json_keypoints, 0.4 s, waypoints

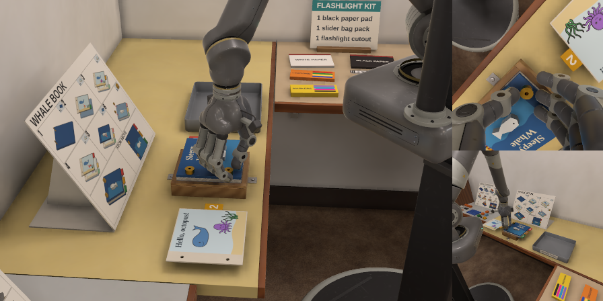R 281 379 79, 0 0 -100, -2 100 0, 23, tips 0 -24 176, 30 22 178, 0 22 178, -30 22 178. Base. Camera -636 1039 804, 69 -50 -52, -59 -81 -1
{"arm": {"points": [280.9, 379.3, 199.0, 281.0, 357.6, 79.0, 280.1, 400.9, 78.9], "thumb": [0.0, -24.2, 175.5], "index": [30.3, 21.9, 177.8], "middle": [0.0, 22.4, 177.7], "ring": [-30.3, 22.0, 177.8]}, "base": [0.0, 0.0, 0.000]}

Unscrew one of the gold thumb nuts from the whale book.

{"arm": {"points": [281.8, 378.6, 198.6, 264.4, 365.5, 78.6, 298.8, 392.2, 78.6], "thumb": [0.0, -23.9, 175.4], "index": [30.3, 22.1, 178.3], "middle": [0.0, 22.6, 177.7], "ring": [-30.3, 22.1, 178.3]}}
